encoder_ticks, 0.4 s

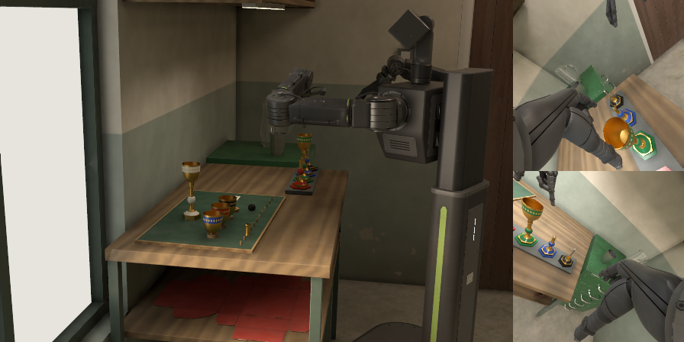R joints 143 88 -123 123 -91 70 -159, 441 -340 1029, 0 0 -100, 97 26 0, 81, tips 13 -10 103, 18 89 104, 3 90 105, -11 90 102, -24 88 86. L joints 88 27 -75 99 79 -69 17, 520 -23 998, 0 0 -100, -57 82 0, 59, tips 13 9 104, 13 -88 104, 5 -38 69, -8 -34 55, -18 -33 50. Torso joints 647. Base. Camera -925 1950 1394, 63 -74 -23, -76 -65 1
3670,3049,644,3442,1011,2848,242,81,13,-10,103,18,89,104,3,90,105,-11,90,102,-24,88,86,3044,2352,1199,3172,2951,1264,2240,59,13,9,104,13,-88,104,5,-38,69,-8,-34,55,-18,-33,50,647,0,0,2048

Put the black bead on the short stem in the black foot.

3670,3049,644,3442,1011,2848,242,81,13,-10,103,18,89,104,3,90,105,-11,90,102,-24,88,86,3044,2356,1200,3174,2952,1264,2239,57,13,8,104,13,-84,106,5,-37,63,-8,-34,55,-18,-33,50,647,0,0,2048
